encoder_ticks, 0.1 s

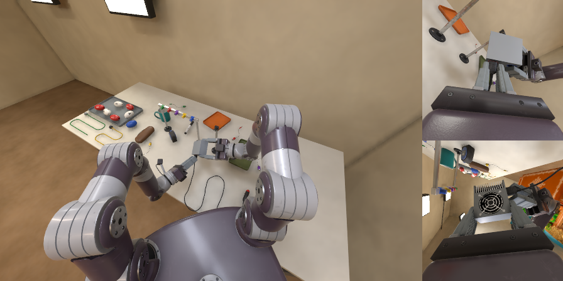R joints 21 5 54 108 -82 -72 -14, 425 -105 1006, 53 80 -27, -81 39 -44, 70. L joints -9 24 62 99 -50 -92 -136, 409 -42 956, 51 -86 -2, -57 -36 74, 19. Torso joints 689. Base. Camera 16 -22 1561, 62 -18 -77, -28 -96 0
2289,2102,2666,3272,1118,1229,1894,70,1942,2321,2750,3174,1477,1003,501,19,689,0,0,2048

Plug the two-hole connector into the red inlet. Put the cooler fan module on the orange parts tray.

2288,2103,2666,3272,1116,1231,1894,60,1933,2314,2759,3190,1497,995,501,10,689,0,0,2048
